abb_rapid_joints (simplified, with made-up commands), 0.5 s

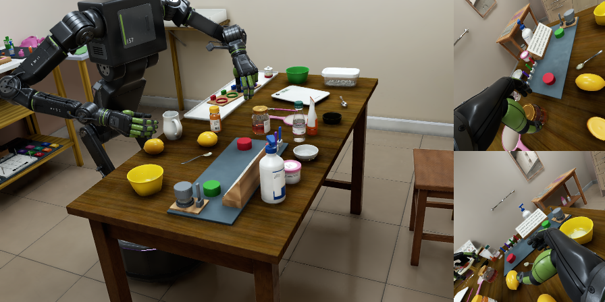R joints -35 52 -1 123 41 1 80, 379 -225 912, 41 87 -25, 90 -43 0, 66, tips 15 6 125, 21 87 126, 4 88 125, -12 88 122, -27 87 110. L joints 46 37 -47 108 45 -77 25, 504 127 918, -1 0 -100, -89 46 1, 66, tips 15 -6 125, 24 -87 125, 6 -87 125, -10 -40 66, -22 -39 59. Torso joints 440. Base. Camera 1586 -1137 1514, -61 65 -45, 75 65 -9
T_ROB_R: MoveAbsJ [-35.2,52.0,-0.9,123.2,41.2,0.6,80.5], v10, fine, tool0;
T_ROB_R: g_MoveTo 66.3;
T_ROB_R: Set_thumb [15.2,6.2,124.5];
T_ROB_R: Set_index [20.8,87.5,125.6];
T_ROB_R: Set_middle [4.0,87.5,125.5];
T_ROB_R: Set_ring [-12.4,87.8,121.8];
T_ROB_R: Set_little [-27.1,86.9,109.8];
T_ROB_L: MoveAbsJ [45.8,37.2,-47.5,108.3,44.9,-76.7,24.6], v10, fine, tool0;
T_ROB_L: g_MoveTo 66.1;
T_ROB_L: Set_thumb [14.8,-6.1,124.7];
T_ROB_L: Set_index [23.8,-87.2,125.3];
T_ROB_L: Set_middle [5.9,-87.2,125.1];
T_ROB_L: Set_ring [-9.9,-39.9,65.8];
T_ROB_L: Set_little [-21.5,-38.8,59.5];
Set_torso [440.0];
Set_base [0.0,0.0,0.0];

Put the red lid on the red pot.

T_ROB_R: MoveAbsJ [-35.3,52.1,-0.9,123.2,41.2,0.7,80.5], v10, fine, tool0;
T_ROB_R: Set_thumb [15.3,6.3,124.6];
T_ROB_R: Set_index [20.8,87.7,125.6];
T_ROB_R: Set_middle [4.1,87.1,125.9];
T_ROB_R: Set_ring [-12.4,88.3,121.6];
T_ROB_R: Set_little [-27.8,89.7,108.9];
T_ROB_L: MoveAbsJ [50.5,17.2,-54.9,81.7,36.3,-67.1,21.2], v300, fine, tool0;
T_ROB_L: g_MoveTo 66.5;
T_ROB_L: Set_thumb [14.9,-5.9,124.7];
T_ROB_L: Set_index [23.8,-86.9,125.3];
T_ROB_L: Set_middle [5.8,-87.3,125.1];
T_ROB_L: Set_little [-21.3,-38.7,59.5];
